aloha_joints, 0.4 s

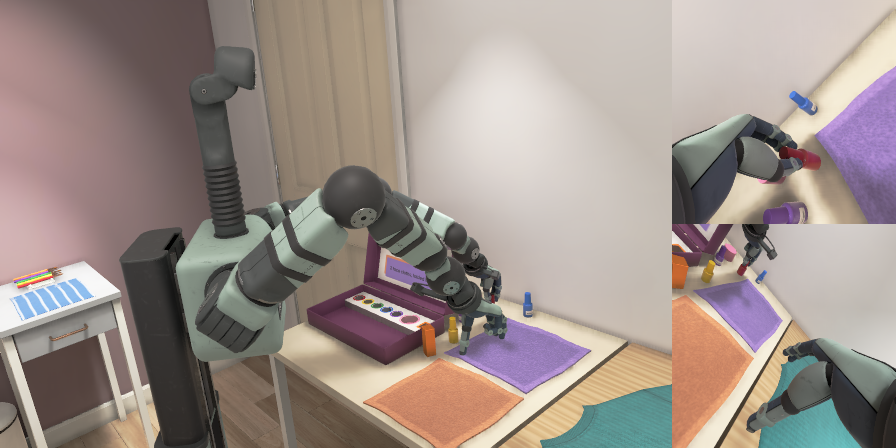R joints 137 16 30 111 16 3 -31, 521 -76 198, -1 0 -100, 86 51 -1, 81, tips 13 -11 103, 20 89 104, 5 90 105, -9 34 56. L joints 104 13 19 58 38 -6 10, 665 342 77, 0 1 -100, -73 -68 -1, 9, tips 13 -27 105, 21 -49 106, 5 -49 105, -9 -36 47. Torso joints 755. Base. Camera 256 -1077 798, 1 95 -30, 99 -4 -11
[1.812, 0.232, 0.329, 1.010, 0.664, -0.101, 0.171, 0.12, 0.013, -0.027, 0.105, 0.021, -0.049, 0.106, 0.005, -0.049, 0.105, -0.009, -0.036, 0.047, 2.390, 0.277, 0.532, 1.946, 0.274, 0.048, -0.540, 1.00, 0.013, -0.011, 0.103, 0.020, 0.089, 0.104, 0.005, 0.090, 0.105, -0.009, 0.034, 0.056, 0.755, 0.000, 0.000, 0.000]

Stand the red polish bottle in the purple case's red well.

[2.151, 0.309, 0.375, 1.569, 0.709, 0.084, 0.200, 0.00, 0.016, -0.043, 0.100, 0.018, -0.039, 0.102, 0.005, -0.044, 0.103, -0.009, -0.036, 0.047, 2.388, 0.276, 0.532, 1.946, 0.274, 0.049, -0.540, 1.00, 0.013, -0.010, 0.103, 0.020, 0.089, 0.104, 0.005, 0.090, 0.105, -0.009, 0.034, 0.056, 0.756, 0.000, 0.000, 0.000]
